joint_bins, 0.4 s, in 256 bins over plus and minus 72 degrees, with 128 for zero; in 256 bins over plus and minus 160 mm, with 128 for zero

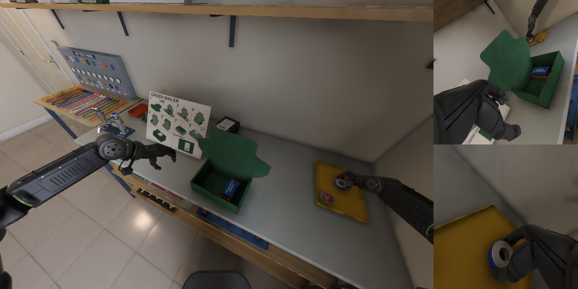R joints 23 66 -42 57 76 -25 5, 493 -613 19, 5 -2 -100, 94 -33 6, 51, tips 13 12 104, 20 79 107, 5 72 105, -8 34 50, -18 33 45. L joints 46 65 -53 112 89 -48 -23, 490 198 192, 10 -14 -99, -53 83 -17, 48, tips 13 -9 104, 18 -70 105, 3 -70 105, -11 -71 102, -23 -72 92. Torso joints 840. Base. Head 0 45. Camera 135 -1 653, 71 0 -71, 0 -100 0

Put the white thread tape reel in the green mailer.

127 134 129 136 125 125 136 114 128 128 128 128 128 128 128 128 128 128 129 126 128 128 127 128 128 128 128 128 128 128 153 128 128 128 128 128 128 128 128 128 128 128 128 128 128 128 128 128 128 128 128 128
